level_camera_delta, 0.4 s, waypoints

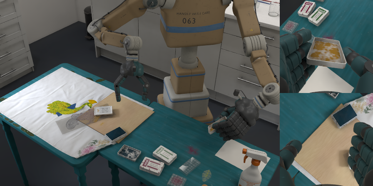R -55 987 1299, -4 88 -48, -99 -9 -7, 108, tips 0 -68 180, 43 65 184, 14 65 184, -14 65 184, -43 65 184. L 357 996 1080, -77 64 -6, 4 13 99, 58, tips 0 44 180, 43 -40 183, 14 -40 183, -14 -40 183, -43 -40 183. Camera 1147, -1 60 80, 100 1 0

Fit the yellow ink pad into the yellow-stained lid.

R363559571529502521501t500499500i500500500m500500500r500500500l500500500 L500500500500500500485t500477495i500510498m500511498r500510498l500510498
